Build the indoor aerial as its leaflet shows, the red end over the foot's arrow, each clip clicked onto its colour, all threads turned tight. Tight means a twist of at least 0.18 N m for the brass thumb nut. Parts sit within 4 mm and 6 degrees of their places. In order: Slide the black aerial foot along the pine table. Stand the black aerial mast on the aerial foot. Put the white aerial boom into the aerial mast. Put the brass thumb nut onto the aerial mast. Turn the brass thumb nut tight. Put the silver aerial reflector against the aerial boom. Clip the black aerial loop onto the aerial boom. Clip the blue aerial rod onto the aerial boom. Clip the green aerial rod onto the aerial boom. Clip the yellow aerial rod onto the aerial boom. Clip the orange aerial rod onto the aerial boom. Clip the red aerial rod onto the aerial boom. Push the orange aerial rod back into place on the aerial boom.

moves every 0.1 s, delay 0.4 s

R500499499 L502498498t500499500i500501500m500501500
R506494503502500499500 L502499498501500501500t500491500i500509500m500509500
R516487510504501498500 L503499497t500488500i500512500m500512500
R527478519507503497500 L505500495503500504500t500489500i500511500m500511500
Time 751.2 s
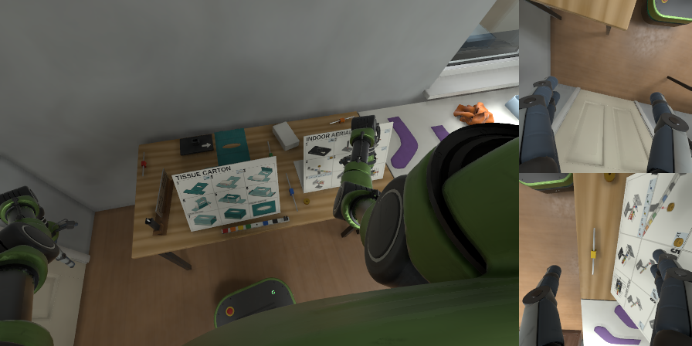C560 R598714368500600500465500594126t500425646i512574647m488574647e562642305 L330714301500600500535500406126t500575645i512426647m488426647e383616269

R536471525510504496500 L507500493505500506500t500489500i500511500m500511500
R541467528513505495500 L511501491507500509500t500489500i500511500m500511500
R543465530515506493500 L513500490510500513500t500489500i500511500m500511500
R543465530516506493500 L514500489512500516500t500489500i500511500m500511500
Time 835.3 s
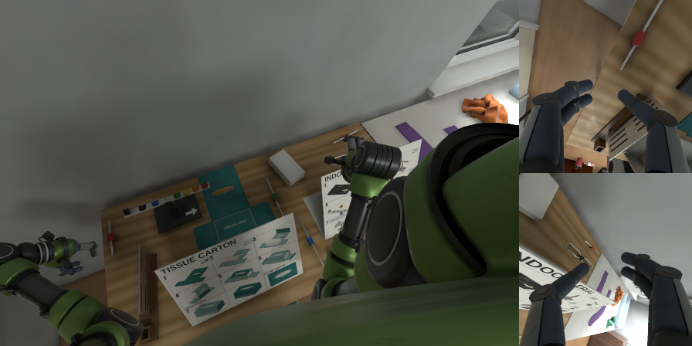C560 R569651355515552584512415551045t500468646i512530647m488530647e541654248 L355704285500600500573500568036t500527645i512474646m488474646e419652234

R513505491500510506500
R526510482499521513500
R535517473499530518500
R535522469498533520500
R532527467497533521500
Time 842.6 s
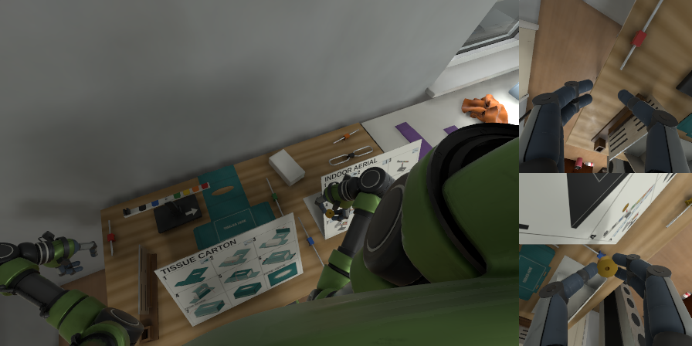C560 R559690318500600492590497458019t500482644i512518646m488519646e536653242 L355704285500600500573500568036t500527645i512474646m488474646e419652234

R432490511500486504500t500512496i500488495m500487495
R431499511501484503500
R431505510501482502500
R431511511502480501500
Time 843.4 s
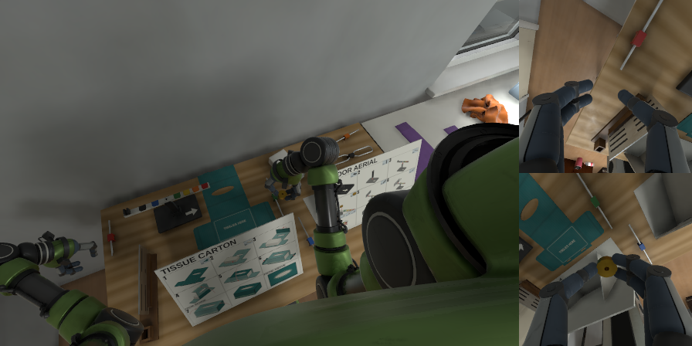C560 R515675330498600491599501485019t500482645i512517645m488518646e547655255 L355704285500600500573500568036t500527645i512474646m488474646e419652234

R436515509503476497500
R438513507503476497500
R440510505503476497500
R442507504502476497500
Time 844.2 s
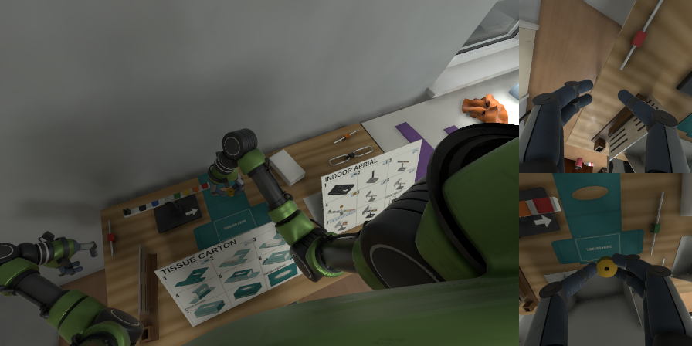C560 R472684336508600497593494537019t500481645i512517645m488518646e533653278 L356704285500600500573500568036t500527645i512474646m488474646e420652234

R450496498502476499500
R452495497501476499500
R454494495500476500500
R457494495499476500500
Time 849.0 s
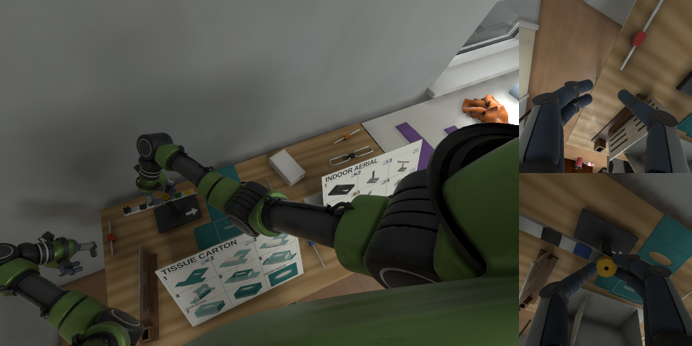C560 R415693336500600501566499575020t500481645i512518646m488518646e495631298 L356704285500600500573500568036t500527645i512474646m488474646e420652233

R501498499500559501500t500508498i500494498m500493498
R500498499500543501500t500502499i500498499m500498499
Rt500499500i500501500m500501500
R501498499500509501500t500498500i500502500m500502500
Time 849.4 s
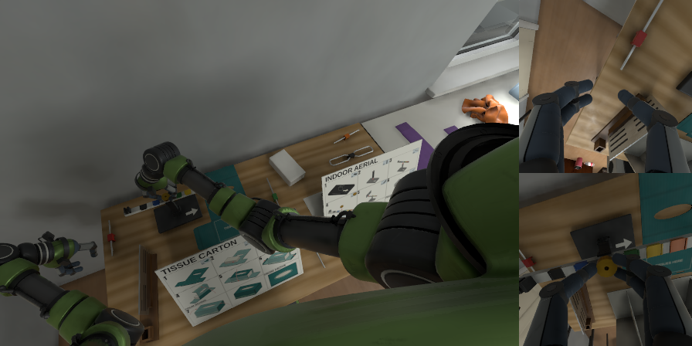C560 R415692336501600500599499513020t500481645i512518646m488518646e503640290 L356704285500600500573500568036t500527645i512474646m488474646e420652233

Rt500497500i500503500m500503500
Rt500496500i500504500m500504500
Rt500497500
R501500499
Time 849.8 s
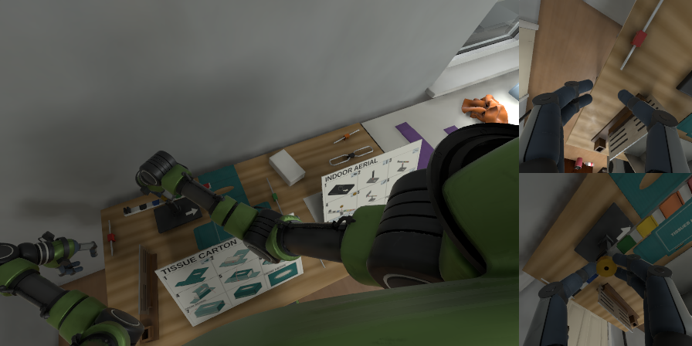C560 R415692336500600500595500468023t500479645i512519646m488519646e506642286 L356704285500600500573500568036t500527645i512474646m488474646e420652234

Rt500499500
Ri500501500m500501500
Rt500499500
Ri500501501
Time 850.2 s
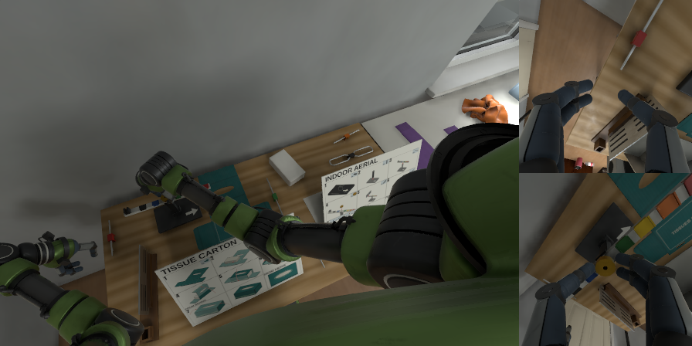C560 R415692336500600500594500467030t500476645i512522646m488523646e506643285 L356704285500600500573500568036t500527645i512474646m488474646e420652234

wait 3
R501499499500496500500
R501498499500479500500
R501497499500460500500
R501497499500446500500
R501497499500440500500
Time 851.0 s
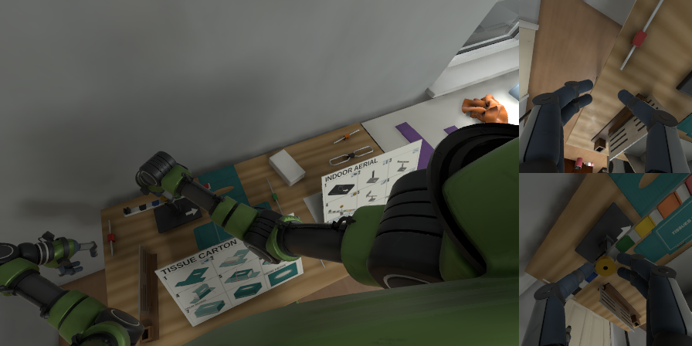C560 R415692336500600500594500467033t500474645i512524647m488524647e506643285 L356704285500600500573500568036t500527645i512474646m488474646e420652234

R501498500500437501500
R501498500500437501500
R501498499500437501500
R500498499499437501500
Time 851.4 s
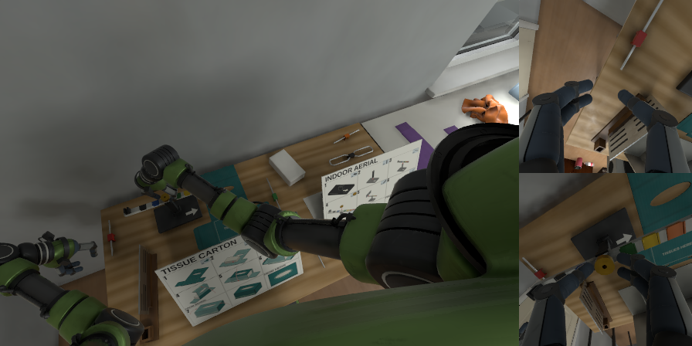C560 R415692336501600500600499510033t500474645i512524647m488524647e505641288 L356704285500600500573500568036t500527645i512474646m488474646e420652234

R501499499499437501500
R501500499499440500500t500504500i500495500m500496500
R502500498499457500500t500505500i500494500m500495500
R501500498499480500500m500495500
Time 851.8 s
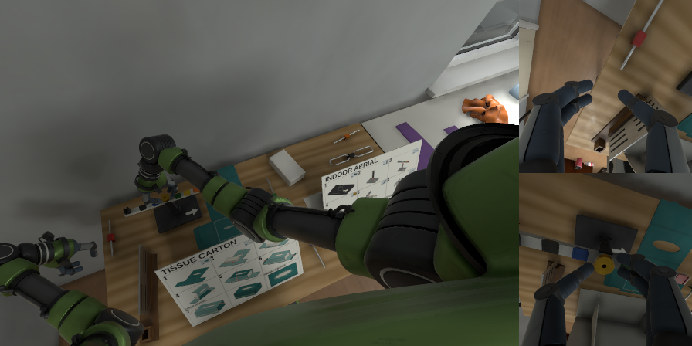C560 R415692336501600501569499573033t500474645i512524647m488524647e498634296 L356704285500600500573500568036t500527645i512474646m488474646e420652233

R502500499500512500500t500502500m500499500
R501500499500538500500t500506498i500495498m500496499
R502500499500554500500t500510496i500492497m500492497
R502499499500561501500t500512496i500491497m500490497
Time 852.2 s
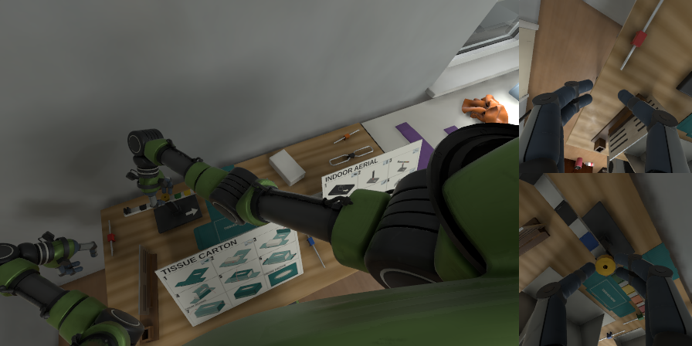C560 R415692336500600500515500599025t500478645i512520647m488521647e488622303 L356704285500600500573500568036t500527645i512474646m488474646e420652233

R502499499500563501500t500511496
R501498499500563501500i500491497
R501498499500563501500
R501498499500563501500
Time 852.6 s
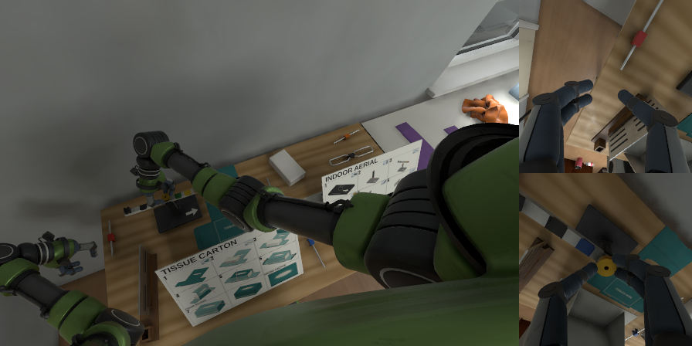C560 R415693336501600500551499586020t500481644i512517646m488519646e492627300 L356704285500600500573500568036t500527645i512474646m488474646e420652233

R501498499500563501500
R500498499500559501500t500508497i500494498m500493498
R500498499501542501500t500503499i500498499m500498499
R500497499501519501500t500499500i500501500m500501500
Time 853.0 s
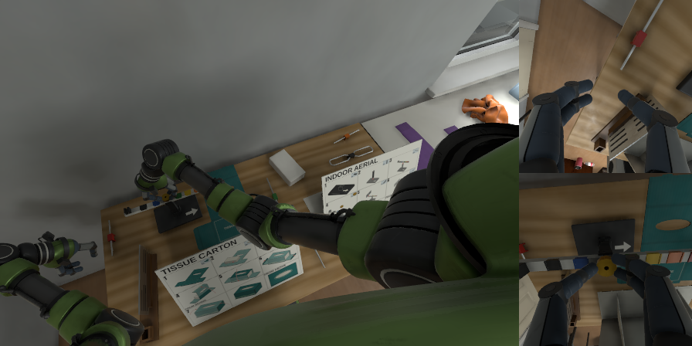C560 R415693336501600500595499531020t500481644i512517646m488518646e502638292 L356704285500600500573500568036t500527645i512474646m488474646e420652233

R501497499500488501500t500498500i500502500m500502500
R501497499500463500500t500497500i500503500m500503500
R501497500500447500500t500497500i500503500m500503500
R501498499500440500500
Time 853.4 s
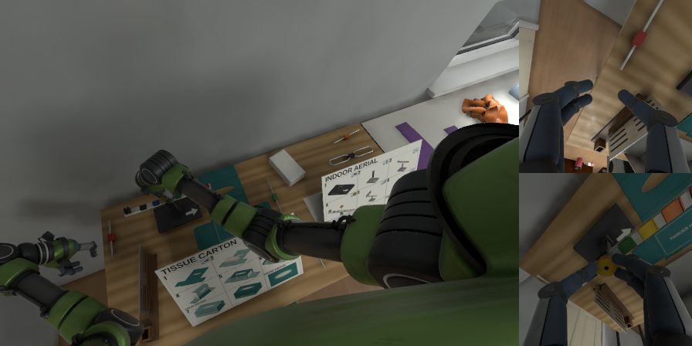C560 R415692336500600500596500472021t500480644i512517646m488519646e505642286 L356704285500600500573500568036t500527645i512474646m488474646e420652234

R501498499499438501500
R501498499499437501500
R501498499499437501500
R501498499499436501500i500502500
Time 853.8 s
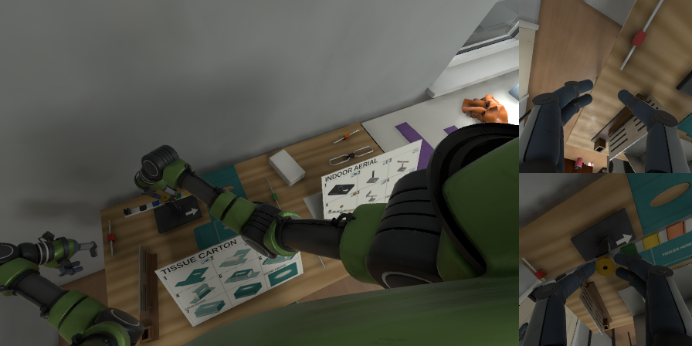C560 R415692336501600500600499510028t500477645i512521646m488522646e504641288 L356704285500600500573500568036t500527645i512474646m488474646e420652234

R501499499499437501500
R501500499499440501500t500502501i500497500m500496500
R501500498499458501500t500498501
R502500498500480500500t500499500i500500501m500500501
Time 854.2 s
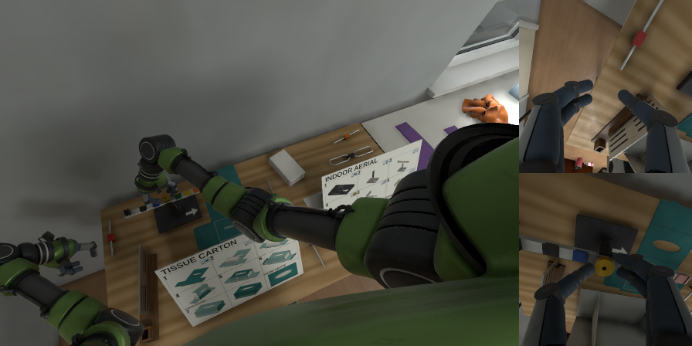C560 R415692336501600501569499573029t500476645i512521646m488523646e498634296 L356704285500600500573500568036t500527645i512474646m488474646e420652233

R502500499500512500500t500504499i500497499m500498499
R501500499500537500500t500504500i500498500m500498500
R502500500500554500500t500504501
R502499499500561500500t500501500i500499500m500499500
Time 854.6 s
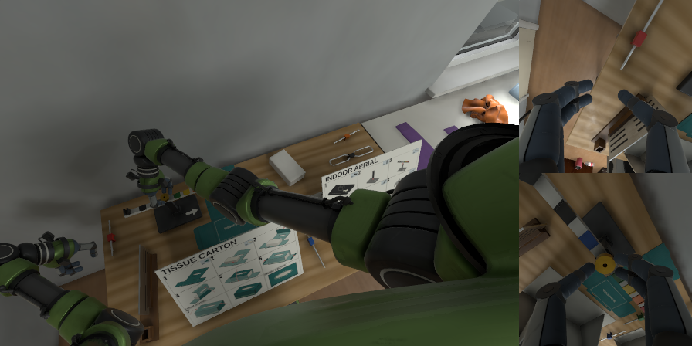C560 R415692336500600500518500598027t500476645i512520646m488521646e488622303 L356704285500600500573500568036t500527645i512474646m488474646e420652233

R501499499500563501500t500505498i500495499m500496499
R501499499500563501500t500510496i500491497m500493497
R501499499500563501500t500511496i500491497m500491497
R501498499500563501500t500511496i500491497m500489497
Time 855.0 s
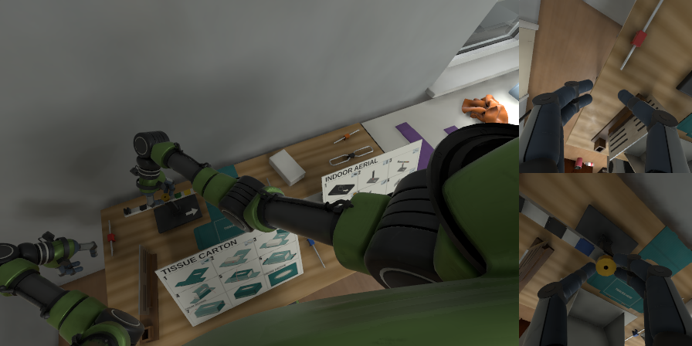C560 R415693336501600501551499586024t500478646i512519647m488519647e492627300 L356704285500600500573500568036t500527645i512474646m488474646e420652233

R501498499500563501500m500490497
R500498499500559501500t500508497i500494498m500493498
R500498499500542501500t500503499i500498499m500498499
R500497499500519501500t500499500i500501500m500501500
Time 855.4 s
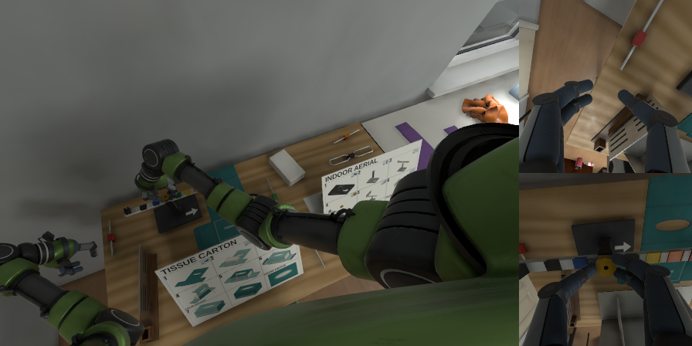C560 R415693336501600500595499531020t500480644i512517646m488518646e502638293 L356704285500600500573500568036t500527645i512474646m488474646e420652234

R501497499500488501500t500498500i500502500m500502500
R501497499500463500500t500497500i500503500m500503500
R502497499501447500500t500497500i500503500m500503500
R501498499500440501500
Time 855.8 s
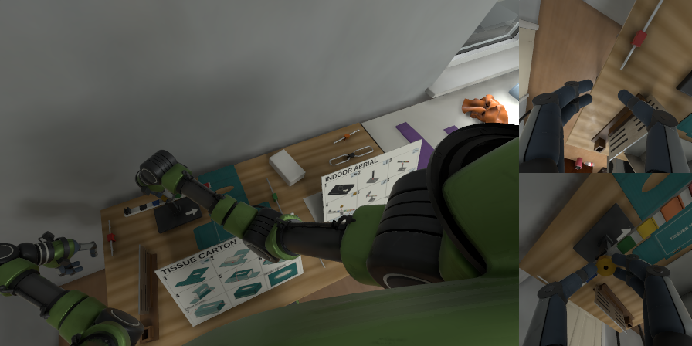C560 R415693336501600500596499472021t500480645i512517646m488518646e505642286 L356704285500600500573500568036t500527645i512474646m488474646e420652234

R501497499500437501500
R500498499499437501500
R500498499499437501500i500503500m500501500
R501499499499437501500m500502500
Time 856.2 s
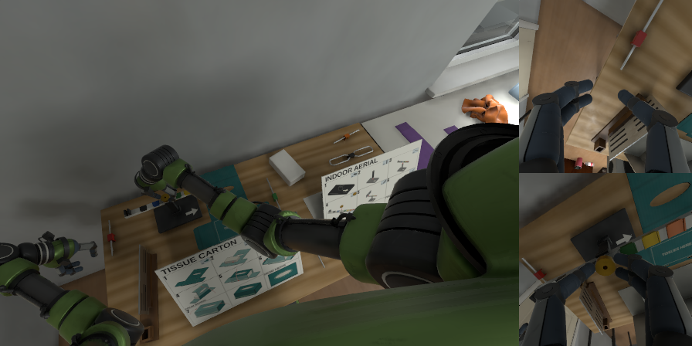C560 R415692336501600500600499510028t500476645i512520646m488521646e504641288 L356704285500600500573500568036t500527645i512474646m488474646e420652234

R501499499499437501500
R502499499499440501500t500502501i500496500m500496500
R502500498499457500500t500503501
R502500498500480500500t500504500
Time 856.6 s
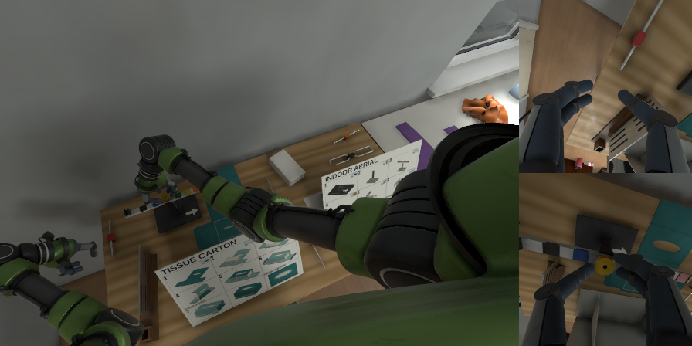C560 R415692336501600501569499573030t500476645i512522646m488522646e498634296 L356704285500600500573500568036t500527645i512474646m488474646e420652233

R501501499500512500500t500501500i500499500m500499500
R501500500500538500500t500505498i500496499m500496499
R502499500500554500500t500510497i500493498m500492498
R502499499500561500500t500511497i500492498
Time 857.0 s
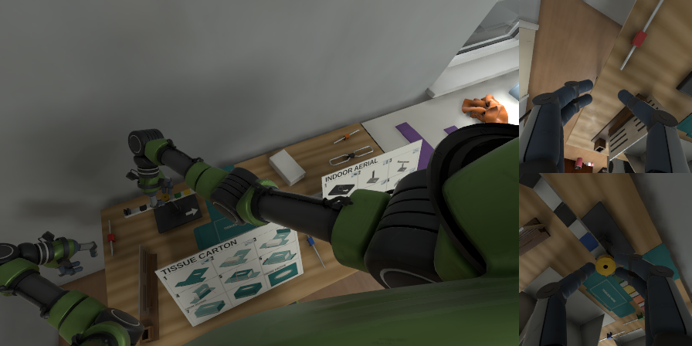C560 R415692336500600500515500599026t500477646i512520646m488520646e488622303 L356704285500600500573500568036t500527645i512474646m488474646e420652233

R501498499500563501500t500510496i500492497m500492497
R501499499500563501500
R501498499500563501500t500510496m500492497
R501498499500563501500
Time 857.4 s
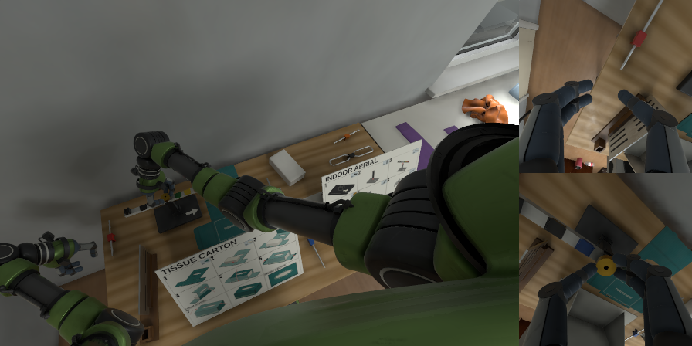C560 R415693336500600500544499590021t500480645i512518646m488518646e492627300 L356704285500600500573500568036t500527645i512474646m488474646e420652233

R501498499500563501500t500510497
R500498499500559501500t500507498i500494498m500494498
R500498499500543502500t500502499i500498499m500498499
Rt500499500i500501500m500501500
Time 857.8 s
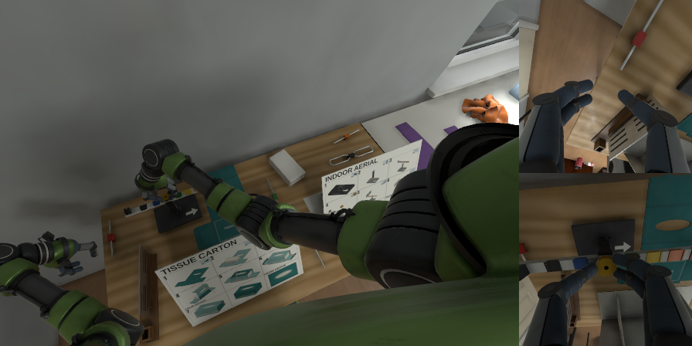C560 R415693336501600500592499539020t500481644i512518646m488518646e502638293 L356704285500600500573500568036t500527645i512474646m488474646e420652233

R501499499501509501500t500498500i500502500m500502500
Rt500497500i500503500m500503500
hold
R501499499i500502500m500502500
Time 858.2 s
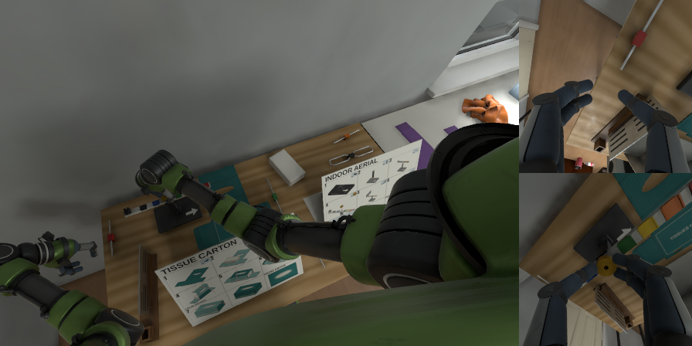C560 R415693336500600499596500471021t500480644i512518646m488518646e505642286 L356704285500600500573500568036t500527645i512474646m488474646e420652234

Ri500502500m500502500
Rt500499500i500502500m500502500
Rt500499501i500502501m500502501
Rt500498501
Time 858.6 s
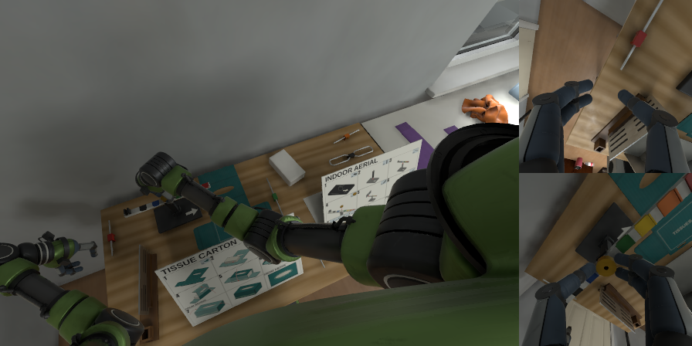C560 R415692336500600500594501467027t500477645i512521646m488521646e506643285 L356704285500600500573500568036t500527645i512474646m488474646e420652234

Ri500502500
Ri500501500m500501500
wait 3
R502498499500496500500
R502497499500479500500
R502497499500460500500
R502497500500446500500
R501498500500439500500
R501498499500437501500
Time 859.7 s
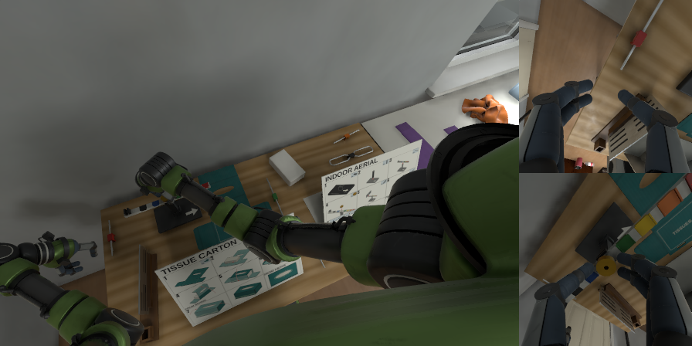C560 R415692336500600500595500468033t500475645i512524647m488524647e506643285 L356704285500600500573500568036t500527645i512474646m488474646e420652234

R500498499499437501500
R500498499499437501500
R500498499499437500500
R501499499500437500500
